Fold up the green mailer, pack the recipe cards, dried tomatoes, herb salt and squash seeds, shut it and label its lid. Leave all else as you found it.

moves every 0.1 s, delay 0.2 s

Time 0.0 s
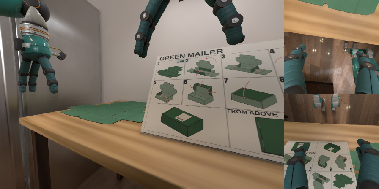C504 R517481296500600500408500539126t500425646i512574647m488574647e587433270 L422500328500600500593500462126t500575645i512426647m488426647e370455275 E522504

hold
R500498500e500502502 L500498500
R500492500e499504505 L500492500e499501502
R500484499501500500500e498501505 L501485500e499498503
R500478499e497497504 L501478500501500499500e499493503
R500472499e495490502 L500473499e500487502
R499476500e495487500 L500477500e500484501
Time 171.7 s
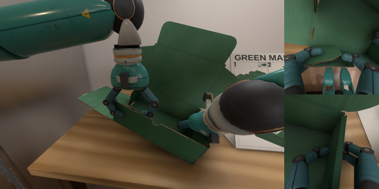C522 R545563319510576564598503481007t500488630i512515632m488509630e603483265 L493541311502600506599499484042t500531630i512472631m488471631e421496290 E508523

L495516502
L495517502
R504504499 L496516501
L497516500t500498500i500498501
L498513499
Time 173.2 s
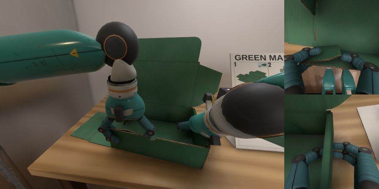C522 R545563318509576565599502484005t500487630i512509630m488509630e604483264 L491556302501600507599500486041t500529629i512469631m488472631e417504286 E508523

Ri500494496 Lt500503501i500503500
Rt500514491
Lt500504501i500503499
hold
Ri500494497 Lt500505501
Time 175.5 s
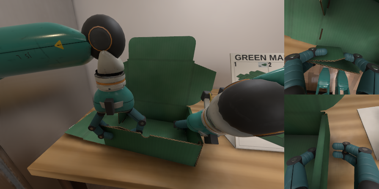C523 R543561317510575565598501483017t500476633i512510629m488510630e602482265 L484552305501600506600499503039t500536631i512482629m488478630e411502285 E508523

R502475478498502499500t500494496 L476481512499503498500m500498500
R495475479492501500500m500509500e501478501 L470488514498504497500t500492497i500496501
R489478483486500502500e497475504 L467494515498504496500
R485486491481500503500t500507497e493478506 L466497517498504496500
R483495497478501503500t500511498 L465501517498504497500
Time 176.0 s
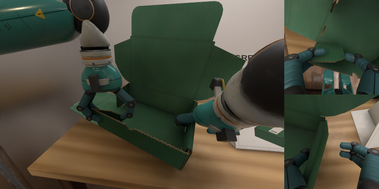C522 R541549308512578562598500481049t500461631i512527630m488527631e603475266 L476542309503600505600497497044t500538632i512480629m488474631e404497284 E508523

R482498501477500504500t500515497 L466506519498503498500
R482501503477500504500t500518497 L467511519498502499500
R482509504477500504500t500520496 L468514519499502499500
R481518505480500504500t500522495 L469516519500501499500m500501500
R486529504487500503500t500522494 L470517518500500499500
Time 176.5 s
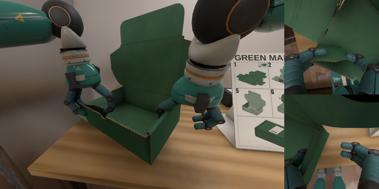C523 R528545306507596528598499480054t500458632i512529630m488529630e594468272 L463543316510599499599490487046t500540631i512481629m488474631e393494279 E508523

R492537504t500522494 L472515517500500499500
R498539502t500523493 L474512516501500500500
R502537502t500523493 L476510515501500500500
R506533501 L477510513500500500500i500497501
R510530499498500499500t500521492 L479507511
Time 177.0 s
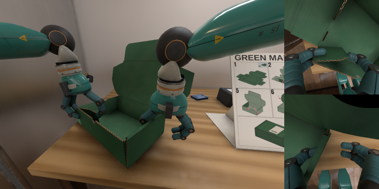C523 R517559309502599510598500481048t500463632i512529630m488529630e582479276 L452551324513599497597486482054t500547634i512478630m488474631e390496275 E508523

R513525498 L483504508500499500500
R514522496t500518493 Lt500478495
R515521495
R516521495
Lt500476495
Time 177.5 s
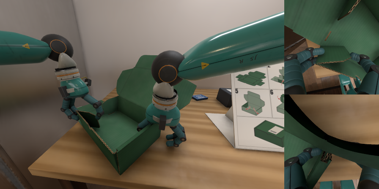C522 R515567311501599512598502480042t500470629i512529630m488529630e579484276 L449554327514599496597485481061t500552634i512476630m488474631e390497275 E508523

Lt500475495i500501500m500501500
Rt500514495
Rt500514496
Rt500513496
hold
Lt500481497
Rt500512497 L490499505t500493500
L492498505t500501501i500499500m500499500
L494498504t500501502i500497500m500497500
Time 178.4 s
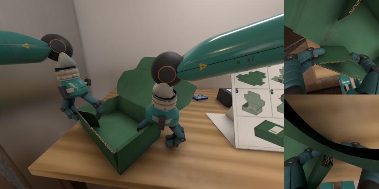C522 R515567311500599512598502480040t500471629i512529630m488529630e579484276 L449554327514599496597485481061t500553634i512477630m488475631e390497275 E508523

Rt500510498 L497498503t500500504i500496500m500496500
Rm500502502 L499498502t500499504i500495500m500495500
R512516495t500508499m500504502 L501498502t500496509i500483514m500482515
Rt500506500m500505503 L502499501t500494509i500480515m500481515
Rt500505501m500506504 L503500501t500498509i500471513m500473513
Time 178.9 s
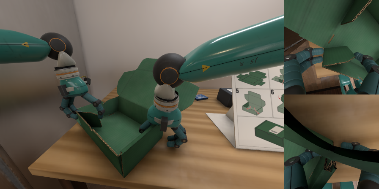C522 R516568311501599512598501481036t500474627i512529630m488526628e580484276 L448553327514599497597486482075t500564637i512473630m488471631e390496275 E508523

Rt500502503m500507505 L505499500t500504505i500481505m500483504
Rt500498504i500502501m500509505 L505498500t500505501i500484502m500485501
Rt500496505m500510506 L505499501t500501499
Rt500494505m500511506 L505499501t500499498i500495500
Rt500492506i500503502m500512507 L505499500t500499499
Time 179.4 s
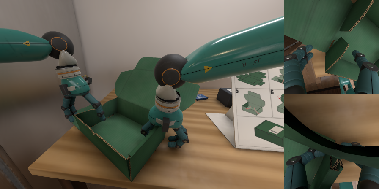C522 R517568311502599512598501481030t500479626i512528630m488524628e581484276 L450553327514599497597486482107t500566647i512442647m488442647e390496276 E508523

Rt500491506m500513507 L505499500
Rt500490506m500514507 L504499501
Rt500490506m500515507 L504499501
Rm500515507 L504500500
Rt500490505m500516507 L505500500
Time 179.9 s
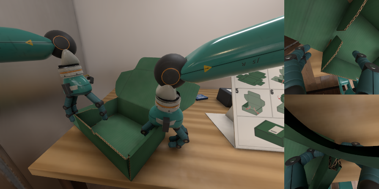C522 R518568311503599511598500481033t500477626i512529630m488525628e580484276 L452552327514599497597486482110t500564646i512437647m488437647e391496276 E508523

Rt500489505m500517507 L504499501
Ri500502501m500518507 L504499501
Rt500490505
Rm500518508
Rt500491505m500519508
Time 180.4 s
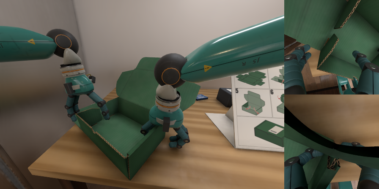C522 R518568311503599511598499481037t500474626i512529631m488526629e580484276 L454552326514599497597486482111t500565646i512437647m488437647e392496277 E508523

Rm500519508
Rm500520508
hold
Rm500520508
Ri500501500m500521508
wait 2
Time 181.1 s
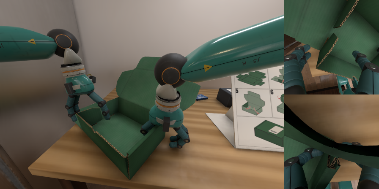C522 R518568311503599511598500481039t500472627i512530631m488527629e580484276 L454552326514599497597486482111t500565646i512437647m488437647e392496277 E508523

Ri500499500m500522508
L501501502
Rt500492505
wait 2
R503510497503500499500t500492505 L501494502
R501504496509501498500m500522508 L500488502
R499499497510505497500i500500499 L500483501
R497497497508509498500m500517505 L501481500
R494497495508511498500t500501499m500511502 L501479501
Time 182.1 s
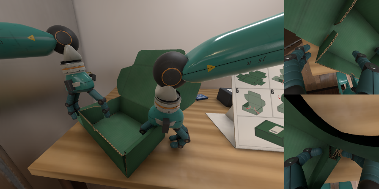C522 R517567310505598518598499481046t500468630i512529631m488533632e581483276 L454549326514599497597486482111t500565646i512437647m488437647e392495277 E508523

R492499492509513498500t500504498m500502500 L499479500t500495500i500504500m500504500
R491500491509514498500t500505498m500490497 L496482500t500487500i500512500m500512500
R491501490509514497500t500504498m500483495 L493486500500499500500m500512500
R491501490509514497500t500502499m500484495e477504503 L490493500500498500500t500491500i500512500m500512500
R491500491509513497500t500501500 L487497500499498500500t500496500i500512498m500512498
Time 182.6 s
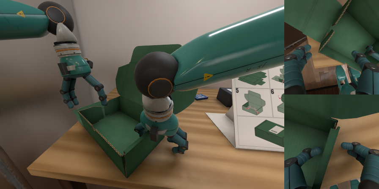C523 R514564307515594532592499460052t500468631i512529630m488545636e575483277 L453537326514599497597486482102t500560646i512441647m488441647e391490278 E508523

R491500492509513497500t500500501m500495498 L488501499499498500500t500497500i500512494m500512494
R492501491508513497500t500500499 L490502499t500495500i500512489m500513489
R495501494505508498500t500500499 L494502500t500492498i500513486m500513486
R498501498502503499500 L498501500t500491494i500510489m500510489
Lt500491491i500504494m500503494
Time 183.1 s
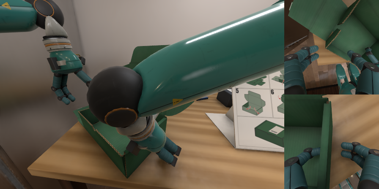C523 R510564303529586542579503438042t500470630i512529630m488529631e562487278 L448535326514599498598486485072t500550646i512461641m488461641e387488276 E508523

R501502500 Lt500490488i500502498m500502498
Lt500489491
Lt500490499i500506498m500506498
Lt500505505i500501500m500501500
Lt500503501
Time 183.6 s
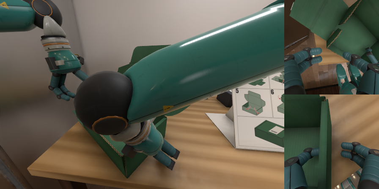C523 R509564302531585543577504436042t500470629i512529630m488529631e561487278 L447535326514599498598486485047t500534634i512470631m488470631e387487275 E508523

L500502499t500500494
R500502499
Lt500496496i500503499m500503499
Lt500491497i500508497m500508497
Lt500497499i500501500m500501500
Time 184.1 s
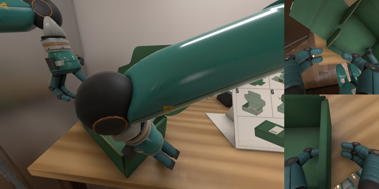C523 R509564302531585543577504436042t500470629i512529630m488529631e561487278 L447535326514599497598486485043t500532631i512471631m488471630e387488275 E508523

Lt500501500i500497501m500497501
R499500501498500500500t500505500i500495500m500495500
R498498502496501501500
R497496502496502502500m500495500 Lt500501500
R497495502496501501500t500503500i500495500m500495500
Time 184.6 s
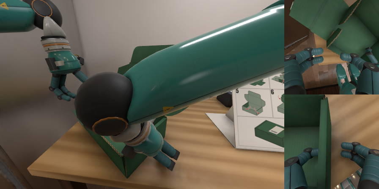C523 R509564302531585542577503437041t500471629i512529630m488529631e561487278 L447535326514599497598486485040t500529629i512472630m488472630e387488275 E508523

R497496502496501501500i500495500m500495500
R498497502496501501500t500502500m500495500
R499499501t500503500i500495500m500495500
Rt500503500i500495500m500495500
Rt500504500m500495500
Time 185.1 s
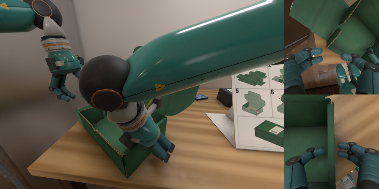C523 R508562303530589535576500434028t500476629i512521630m488521631e561486279 L447535326514599497598486485042t500530629i512471631m488471630e387488275 E508523

Rt500504500i500495500m500495500
Rt500504500i500495500m500495500
Rt500504500m500495500
R501500500t500504500i500495500m500495500
R502500500t500504500i500495500m500495500
